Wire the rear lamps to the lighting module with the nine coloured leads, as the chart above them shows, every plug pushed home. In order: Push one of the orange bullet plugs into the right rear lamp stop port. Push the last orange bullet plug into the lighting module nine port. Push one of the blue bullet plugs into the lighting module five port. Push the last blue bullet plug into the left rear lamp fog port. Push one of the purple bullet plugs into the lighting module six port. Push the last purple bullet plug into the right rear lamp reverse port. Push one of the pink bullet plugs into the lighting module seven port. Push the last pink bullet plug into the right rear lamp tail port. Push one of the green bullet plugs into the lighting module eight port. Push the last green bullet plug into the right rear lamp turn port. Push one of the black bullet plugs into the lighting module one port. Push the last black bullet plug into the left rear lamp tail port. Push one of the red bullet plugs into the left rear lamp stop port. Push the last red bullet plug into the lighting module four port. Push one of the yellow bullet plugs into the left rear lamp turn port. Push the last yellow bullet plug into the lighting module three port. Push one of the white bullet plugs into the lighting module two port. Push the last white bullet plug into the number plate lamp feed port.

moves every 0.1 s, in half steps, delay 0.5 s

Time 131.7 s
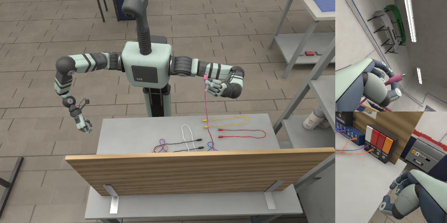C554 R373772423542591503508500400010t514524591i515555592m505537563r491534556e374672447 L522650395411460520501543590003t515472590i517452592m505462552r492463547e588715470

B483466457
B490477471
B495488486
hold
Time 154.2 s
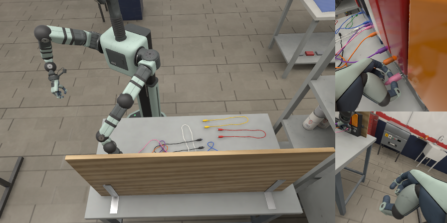C554 R320771485541591489476500403010t514524591i515555592m505537563r491534556e326671512 L429802358482583447402479500002t515471590i517450591m505462552r492463546e438722431

L507490485494494499500
L510492483493496500500
L508492480491496501500t504482490
L508492477
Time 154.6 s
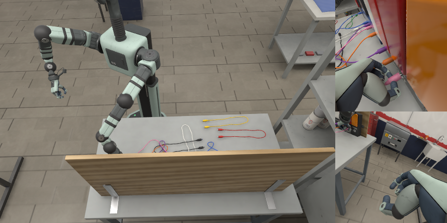C554 R320771485541591489476500403010t514524591i515555592m505537563r491534556e326671512 L429802358483583446402479500001t514470589i516450591m505462552r492463547e437723432

L506494481494500499500
hold
hold
hold
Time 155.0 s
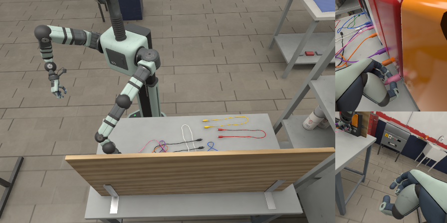C554 R320771485541591489476500403010t514524591i515555592m505537563r491534556e326671512 L429802357485581444402480497001t513470589i515450591m505462552r492463547e434728435

L509496491t505484492i503515491m500500501r500501500e504486492
L506498498t505493497i502508496m500501504r500502503e508474487
L506498501t504503501i500498500m500499506r500501505e509470484
L506496505t503507502i499495501m500501508r500502508e510468483
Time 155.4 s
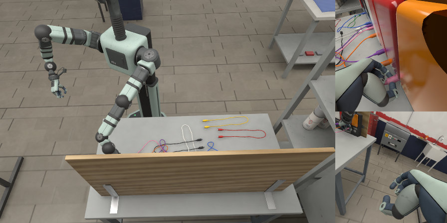C554 R320771486541591489476499403010t514524591i515555592m505537563r491534556e326671511 L429801355486580441402480496001t511470589i515450591m505462552r492463547e432734437

L505482518t502507502i498494501m500501506r500502507
L504466534501504502500t501505501i499495501r500501506
L503456539501518502500t500501500i499498500m500500502r500500502
L506460540502532499500i500501500r500499500
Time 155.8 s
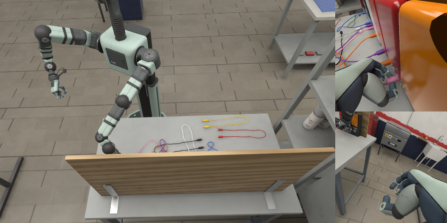C554 R320771485541591489476500403010t514524591i515555592m505537563r491534556e326671511 L429802355486579441402480496001t511470589i516450591m505463554r492464548e433731436

L506466537502540496500i500501500r500500499
L509468538504550495500r500500499
L513468542504562492500
L517468549504572492500
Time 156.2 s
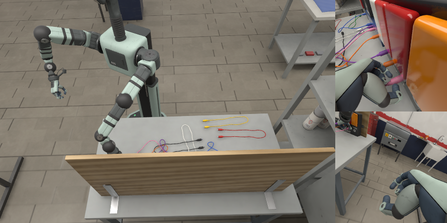C554 R320772484541591490476500403010t514524591i515555592m505537563r491534556e326671511 L430799358485579441402480497011t515477591i514444592m505464562r492467556e438719430

L520472552501576492500
L522474553500576493500
L520478552500576493500
L518480551499578491500
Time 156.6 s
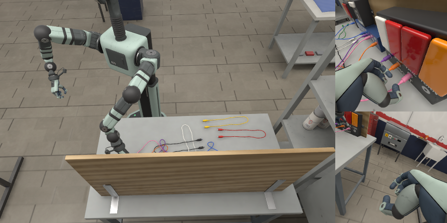C554 R320771485541591489476500403010t514524591i515555592m505537563r491534556e326671512 L430791365472581448405482524010t514477591i514444592m505464563r492466556e451701426

L519482548496578491500
L519482548494578492500e608494532
L518482551494578495500
L517480552494578495500
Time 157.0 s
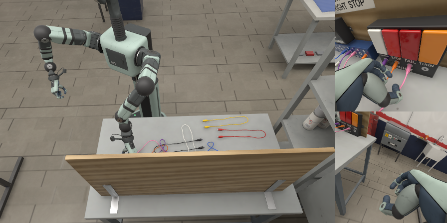C554 R320771485541591489476500403010t514524591i515555592m505537563r491534556e326671512 L433785376455584469428487568010t514477591i514444592m505464563r492466556e470687426

L517480552491578494500
L516480555491578494500
L517480559490578497500
L518480561490574497500
